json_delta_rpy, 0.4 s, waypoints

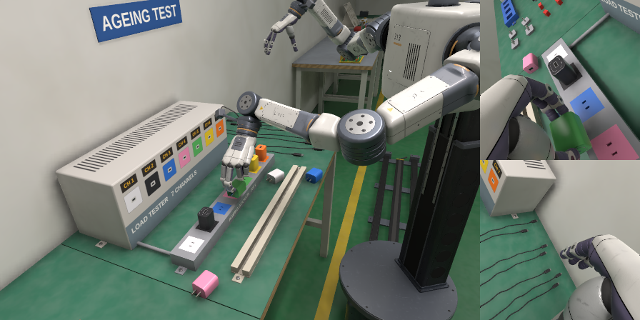R 356 -484 344, 0 0 -100, 100 0 0, 96, tips 15 -12 123, 21 106 124, 4 106 125, -13 107 122, -28 104 102. L 650 76 101, 0 0 -100, -61 -80 0, 41, tips 15 -19 124, 23 -74 125, 6 -75 125, -10 -42 56, -22 -42 51. Base. Camera 725 856 608, -10 -87 -49, -99 16 -7

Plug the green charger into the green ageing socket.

{"right": {"position": {"x": 0.1, "y": -0.3, "z": -0.2}}, "left": {"position": {"x": -30.8, "y": -90.3, "z": 6.1}, "rotation": {"roll": -0.1, "pitch": 0.2, "yaw": 2.7}, "grip": 0.27, "thumb": {"thumb_x": 1.0, "thumb_y": -18.4, "thumb_z": -3.7}, "index": {"index_x": -0.9, "index_y": 9.5, "index_z": -1.6}, "middle": {"middle_x": -0.2, "middle_y": 9.7, "middle_z": -2.6}, "ring": {"ring_x": -0.2, "ring_y": -0.2, "ring_z": -0.1}, "little": {"little_x": 0.6, "little_y": 0.8, "little_z": 0.6}}, "base": {"forward": 0.0, "left": -0.1, "turn_left": 0.0}}
